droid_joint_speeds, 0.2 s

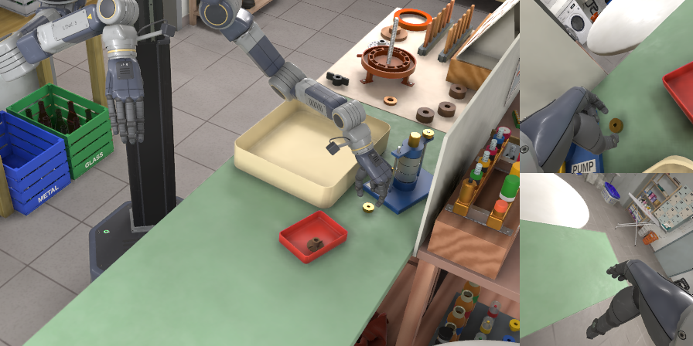R joints 17 100 -61 77 60 -100 52, 573 -55 394, 0 0 -100, 100 0 0, 96, tips 15 -12 123, 21 106 124, 4 106 125, -13 107 122, -28 104 102. L joints 67 45 -51 69 23 -64 19, 526 549 50, -1 0 -100, -80 -60 1, 26, tips 15 -18 124, 15 -75 126, 7 -43 74, -10 -40 66, -21 -39 60. Torso joints 593. Base. Camera 1816 -83 1268, -75 19 -64, 21 98 5

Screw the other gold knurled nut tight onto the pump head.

[0.00, 0.00, 0.00, 0.00, 0.00, 0.00, 0.00, 0.00, 0.000, 0.000, 0.000, 0.000, 0.000, 0.000, 0.000, 0.000, 0.000, 0.000, 0.000, 0.000, 0.000, 0.000, 0.000, -0.02, -0.06, 0.00, -0.10, -0.04, 0.13, -0.02, 0.73, 0.000, 0.000, 0.000, 0.000, 0.000, 0.000, 0.000, 0.000, 0.000, 0.000, 0.000, 0.000, 0.000, 0.000, 0.000, 0.000, 0.000, 0.000, 0.00]
